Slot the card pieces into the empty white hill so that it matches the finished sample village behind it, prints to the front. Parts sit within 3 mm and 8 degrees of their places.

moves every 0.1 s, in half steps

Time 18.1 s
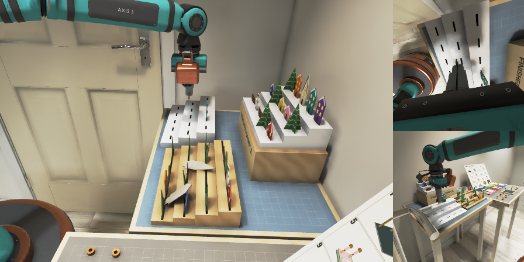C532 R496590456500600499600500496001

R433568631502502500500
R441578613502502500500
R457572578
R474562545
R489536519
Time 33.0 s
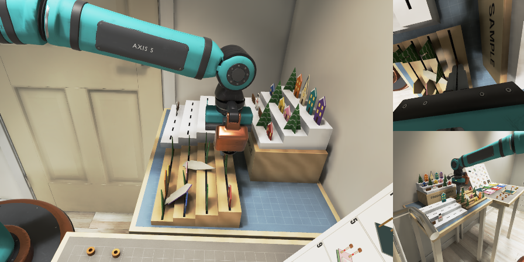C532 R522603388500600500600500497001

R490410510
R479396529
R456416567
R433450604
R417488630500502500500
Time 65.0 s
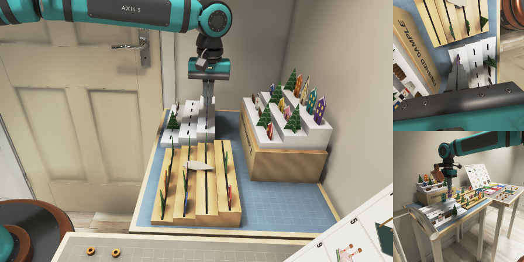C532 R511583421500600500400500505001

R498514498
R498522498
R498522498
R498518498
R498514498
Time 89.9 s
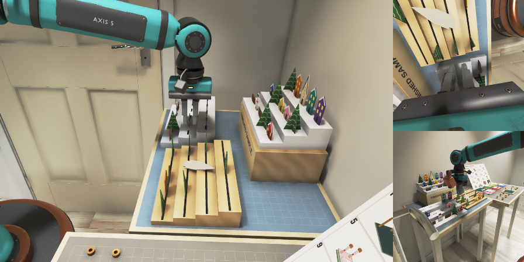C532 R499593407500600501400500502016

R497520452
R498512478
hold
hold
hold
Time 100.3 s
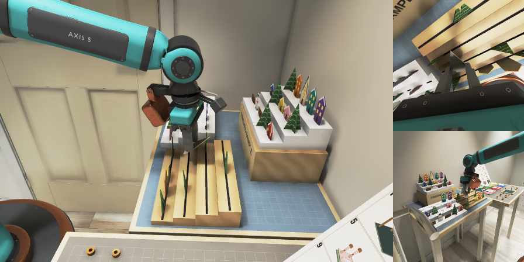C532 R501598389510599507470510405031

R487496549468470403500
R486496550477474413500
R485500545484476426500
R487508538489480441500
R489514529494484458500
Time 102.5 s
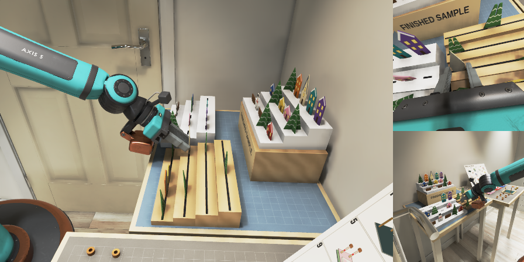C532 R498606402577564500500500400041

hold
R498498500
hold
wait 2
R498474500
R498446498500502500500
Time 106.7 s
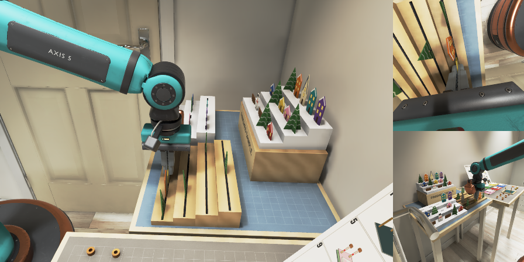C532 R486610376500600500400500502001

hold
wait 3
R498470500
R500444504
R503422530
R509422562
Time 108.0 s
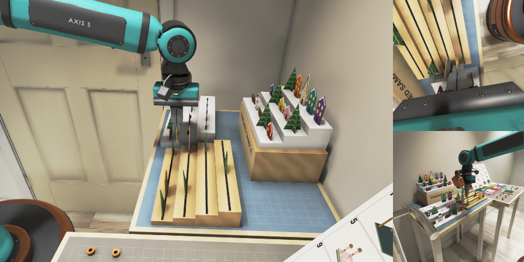C532 R491592403500600499400500503001

R527470659
R526470659502502500500
R526472659
R524480649502502500500
R520494631502502500500
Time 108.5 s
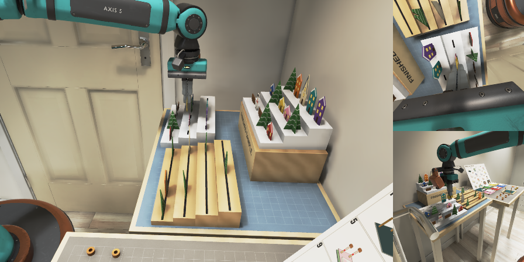C532 R497587436500600499400500505001

R512524590
R507552550
R501564518
R500558504
R498534500
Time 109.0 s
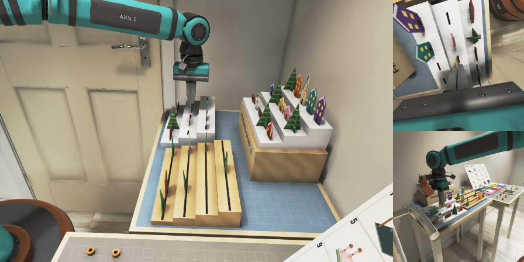C532 R499596448500600500400500506001

R498516498
hold
hold
hold
R498506498
R498516498
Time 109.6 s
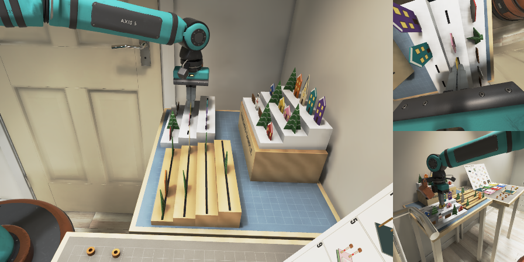C532 R499598448500600500400500506001

R498524498
R496524498
R496520498
R498514500
R498508500
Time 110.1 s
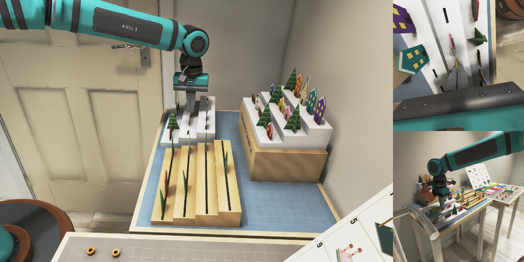C532 R499603448500600500400500506001

hold
hold
hold
R498498498500500500515
hold
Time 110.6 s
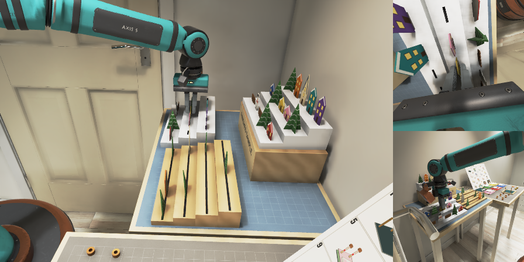C532 R499604448500600500400500506016

hold
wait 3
R498470494
R497444480
R497424438
R498424394500498498500
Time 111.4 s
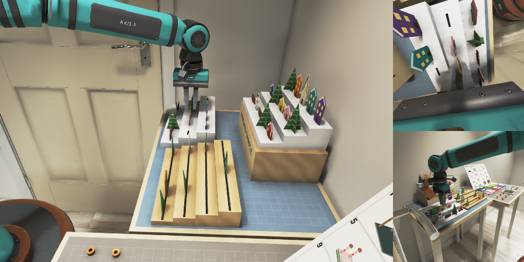C532 R499597445500600500400500505016

R498436356500496500500
R497446340
R496454336500496500500
R498462342
R498480370498496500500
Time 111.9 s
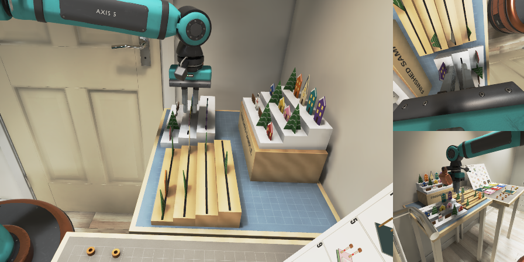C532 R499586414500600501400500503016

R497498404498498500500
R497508446
hold
hold
hold
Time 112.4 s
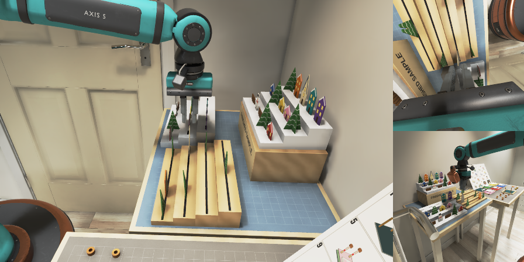C532 R498587402500600500400500502016

R498528498
R500556498
R500574498500498500500
R498566500
R496540500
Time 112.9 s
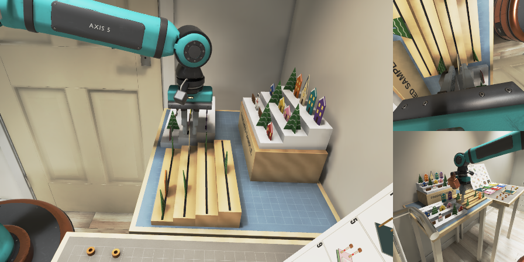C532 R499597402500600500400500501016

R496516500500500498484
R498502498
hold
hold
hold
hold
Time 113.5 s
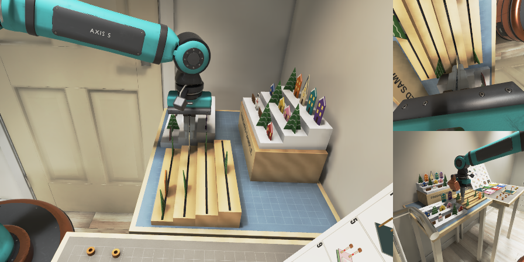C532 R499599402500600500400500501001

R498474498500500500500
R498448500500504500500
R498416504500520500500
R500400510500542500500
R505404522500568500500
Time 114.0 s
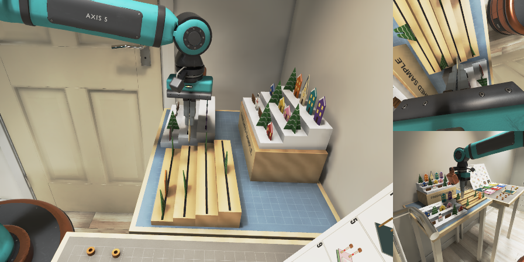C532 R499587403500600500401500515001

R510420535500590500500
R513440544500604500500
R514454550500610500500
R514464551500612500500
R513470553500612500500
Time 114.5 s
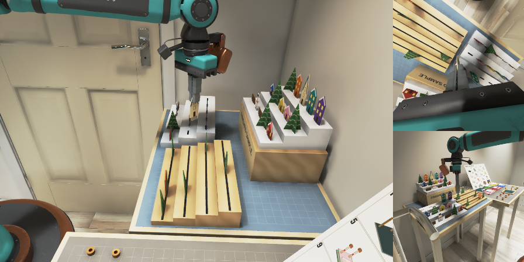C532 R502576411500600500432500573001

R513474550501614499500
R514476552501614498500
R512478551501614498500
R513480553500614500500
R514482553500614500500
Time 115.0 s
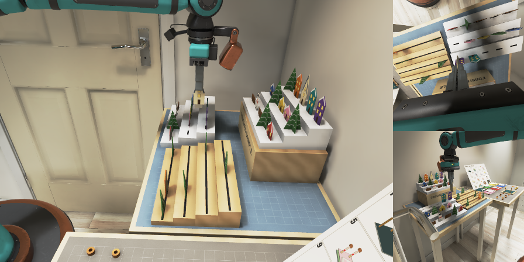C532 R505571423500600500516500599001

R514482553500614500500
R513482552500612500500
R515482555500612500500
R516482558500612500500
R517480560500612500500
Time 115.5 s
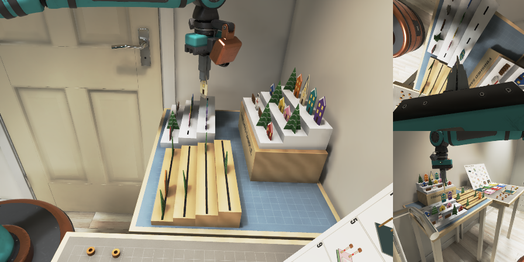C532 R509568435500600500583500555001

R518482568501608498500
R518490567501600498500
R514518556500580500500
R508550538502556500500
R505582518502530500500
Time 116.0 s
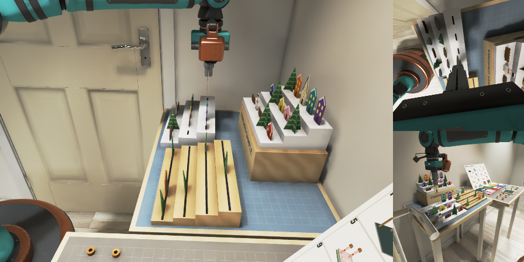C532 R512570446500600499600500500001

R500594506
R498580502
R498556500500500500500
R498526500
hold
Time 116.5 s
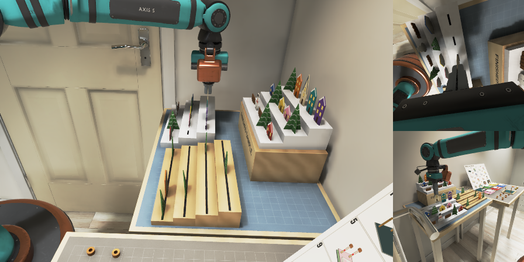C532 R513585448500600500600500495001

hold
hold
R498506498
R498516498
R498524498
R498524500
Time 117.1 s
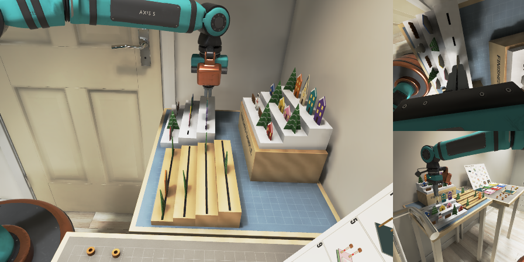C532 R513588447500600500600500495001

R496520500
R498516500
hold
R498500498
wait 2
R498498498500502500515
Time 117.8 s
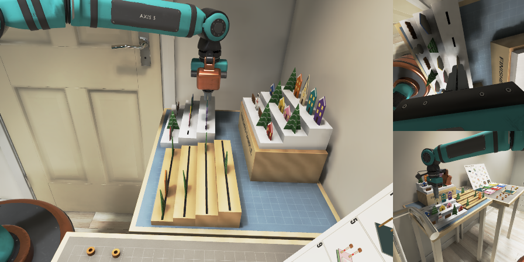C532 R513591448500600500600500495001

hold
hold
hold
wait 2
R498472500
R496448498
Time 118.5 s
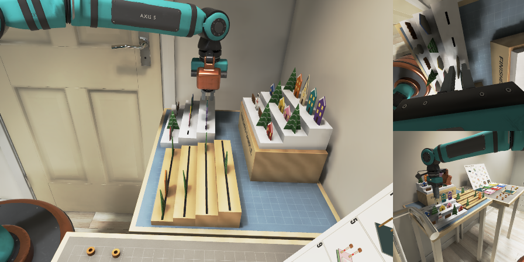C532 R513590448500600500600500494016

R496418494
R493406480
R486426443
R480458401500498500500
R472494361
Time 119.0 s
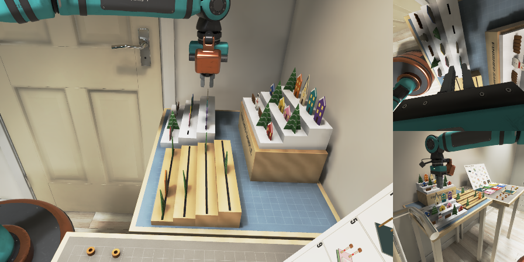C532 R511576437500600500600500494016

R469514344
R467526338
R465528336
R467530335498498500500
R466528336
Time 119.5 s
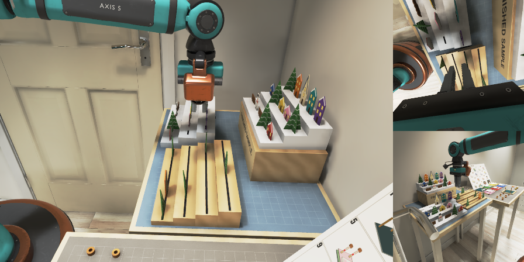C532 R504582404500600501600500495016

R466530335
R467530335498498500500
R467530337
R470532347
R474536379
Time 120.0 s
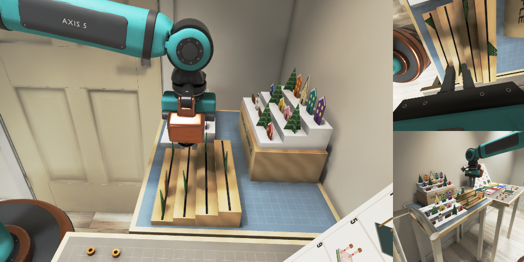C532 R498589371500600501600500496016

R481538417
R488528454
hold
hold
hold
hold
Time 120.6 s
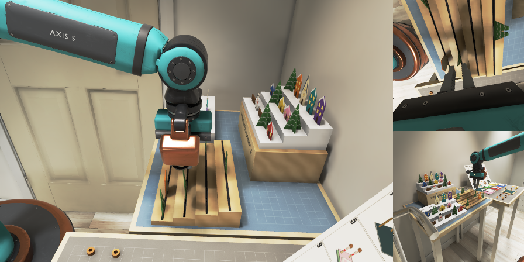C532 R496593363500600500600500496016

R502516500500498500500
R504532498
R506542498
R506534498
R504520500
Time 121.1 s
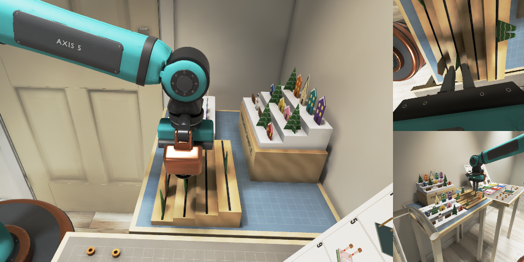C532 R498599362500600500600500497016

R500508500
hold
hold
R498498498500500498484
hold
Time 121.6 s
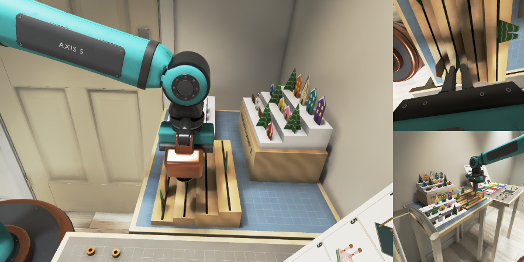C532 R498600363500600500600500497002

hold
hold
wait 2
R498468500
R498442506500496500500
R499422534500486500500
